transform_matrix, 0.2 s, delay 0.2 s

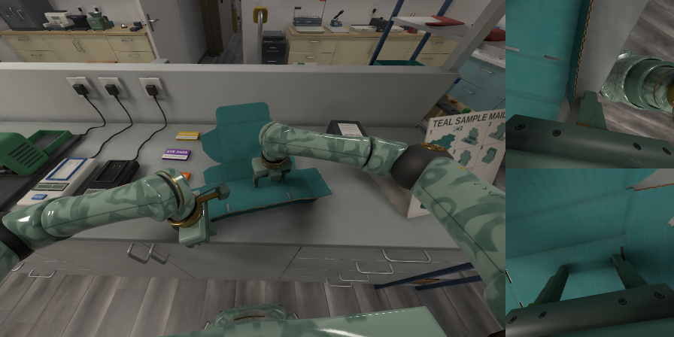R 500 -88 16, 13 2 -99, 15 -99 0, 76. L 335 89 33, 5 -21 -98, -99 -14 -2, 0. Base. Head -5 49. Camera 152 -6 484, 66 -6 -75, -8 -100 0
right matrix: 0.979 0.155 0.135 0.500 0.153 -0.988 0.022 -0.088 0.136 0.000 -0.991 0.016; gripper: 0.076
left matrix: 0.133 -0.990 0.049 0.335 -0.967 -0.141 -0.213 0.089 0.217 -0.019 -0.976 0.033; gripper: 0.000
base: 0.000 0.000 0.000
head: -0.083 0.849

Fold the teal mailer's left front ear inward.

right matrix: 0.979 0.158 0.129 0.499 0.157 -0.987 0.020 -0.089 0.131 0.000 -0.991 0.001
left matrix: 0.148 -0.989 -0.015 0.402 -0.964 -0.141 -0.223 0.085 0.219 0.047 -0.975 0.046
head: -0.081 0.849
